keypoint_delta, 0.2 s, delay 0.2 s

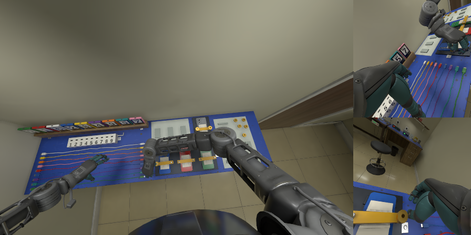R -151 816 -29, 0 100 0, -31 0 -95, 23, tips 13 33 122, 24 71 125, 7 72 125, -10 40 66. L -424 708 -27, 0 100 0, -44 0 -90, 96, tips 15 12 123, 21 -106 124, 4 -106 125, -13 -107 122. Base. Head -9 69. Camera 864, 0 93 36, 100 0 0

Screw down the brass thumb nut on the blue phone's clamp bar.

R515501512504501513496501488t499486502i500501500m500500500r500500499 L500500500 B500500500 E499500
